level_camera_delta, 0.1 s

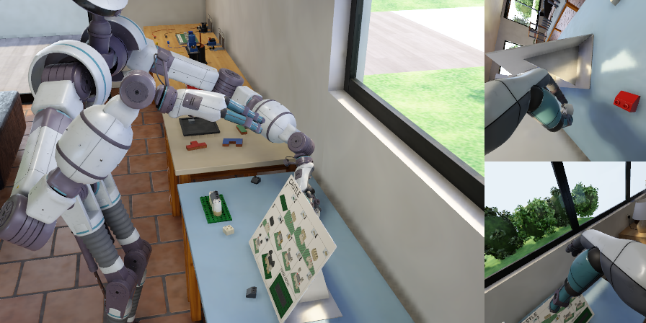R -19 506 1206, 57 60 55, 76 -14 -63, 119, tips 21 -14 152, 30 130 154, 6 130 155. L 259 1041 1619, 51 81 -29, 50 0 87, 12, tips 21 -34 153, 23 -80 155, 9 -54 80. Base. Camera 1135, 0 46 89, 100 0 0

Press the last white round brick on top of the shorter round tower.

R500500500500500500500t500500500 L480502548500502501488t502479494i503519494m500499499 B500500500
